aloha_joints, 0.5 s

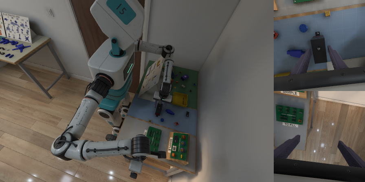R joints 145 87 -127 104 97 -106 17, 358 -483 263, 0 0 -100, 0 -100 0, 128. L joints 89 8 -105 91 88 -75 -6, 409 -24 67, 0 0 -100, -100 1 0, 56. Torso joints 393. Base. Camera 368 -598 971, -16 59 -79, 95 30 3
[1.549, 0.132, -1.832, 1.595, 1.541, -1.303, -0.107, 0.44, 2.525, 1.520, -2.217, 1.822, 1.691, -1.858, 0.304, 1.00, 0.393, 0.000, 0.000, 0.000]

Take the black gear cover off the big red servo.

[1.549, 0.131, -1.831, 1.593, 1.543, -1.304, -0.108, 0.14, 2.525, 1.520, -2.217, 1.822, 1.691, -1.858, 0.304, 1.00, 0.393, 0.000, 0.000, 0.000]
